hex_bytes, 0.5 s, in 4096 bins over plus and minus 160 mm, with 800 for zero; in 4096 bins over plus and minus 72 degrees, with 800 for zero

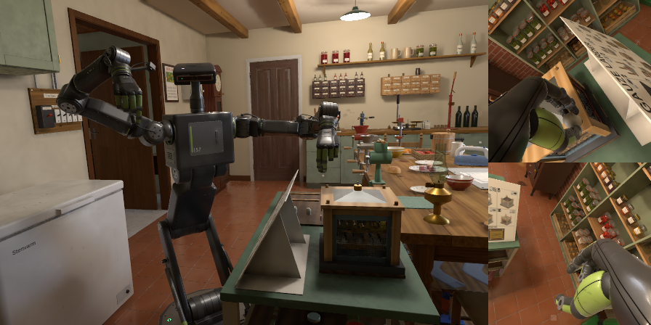R -334 27 1014, 0 100 0, 52 0 -86, 22, tips 15 21 124, 15 72 125, 6 43 74, -10 40 66, -21 39 60. L 272 229 1160, -1 100 2, 27 -1 96, 14, tips 15 -31 124, 24 -60 125, 6 -61 125, -10 -43 56, -22 -42 51. Base. Camera 514, -1 17 99, 100 4 0

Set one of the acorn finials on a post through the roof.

8047F67FC800800800C6880080080080080080080080080080080080080080080078374E93980C7FB7CAFE77F482E8188037EA8098027EE808800800800800800800800800800
